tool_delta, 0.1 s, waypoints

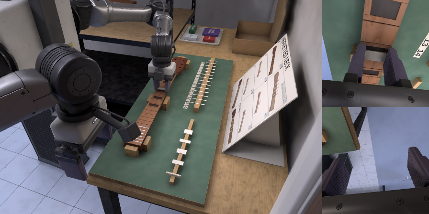R -139 364 325, 0 100 0, -29 0 -96, 94. L -1 555 832, 0 100 0, 95 0 -30, 31. Base. Camera 638, -1 62 78, 100 1 0

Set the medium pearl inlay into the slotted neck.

R500499500 L500500506500500500494 B500500500
